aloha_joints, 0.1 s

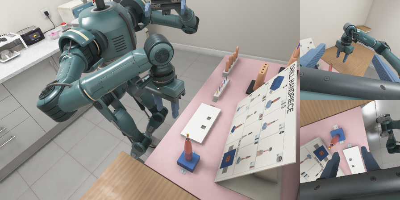R joints 92 57 -75 98 -87 106 144, 465 -308 1058, 1 -1 -100, -97 22 -1, 50. L joints 67 21 -38 130 -119 58 30, 372 -69 1273, 34 -94 -7, -94 -35 6, 110. Torso joints 393. Base. Camera 661 -654 1471, -44 60 -67, 87 46 -16
[1.170, 0.369, -0.665, 2.262, -2.080, 1.014, 0.523, 1.00, 1.602, 1.001, -1.302, 1.705, -1.525, 1.857, 2.508, 0.45, 0.393, 0.000, 0.000, 0.000]

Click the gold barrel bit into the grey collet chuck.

done
